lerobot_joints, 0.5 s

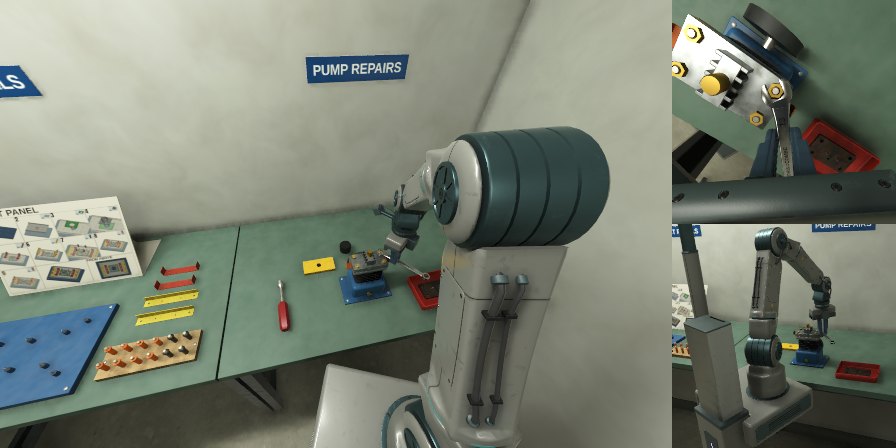R joints -28 17 -21 119 8 46 119, 469 66 172, 0 0 -100, 89 -46 0, 14. Torso joints 557. Base. Head 11 43. Camera 5 165 724, 72 14 -68, 19 -98 0
{"j1.pos": -27.5, "j2.pos": 16.6, "j3.pos": -21.0, "j4.pos": 118.7, "j5.pos": 7.9, "j6.pos": 46.3, "j7.pos": 119.3, "grip.pos": 12, "t1.pos": 557.2, "forward.pos": 0.0, "left.pos": 0.0, "turn_left.pos": 0.0, "pan.pos": 10.8, "tilt.pos": 43.0}

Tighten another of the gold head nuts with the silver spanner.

{"j1.pos": -25.4, "j2.pos": 15.4, "j3.pos": -20.6, "j4.pos": 118.1, "j5.pos": 7.0, "j6.pos": 48.4, "j7.pos": 112.8, "grip.pos": 0, "t1.pos": 557.3, "forward.pos": -0.1, "left.pos": 0.0, "turn_left.pos": 0.0, "pan.pos": 10.7, "tilt.pos": 43.0}
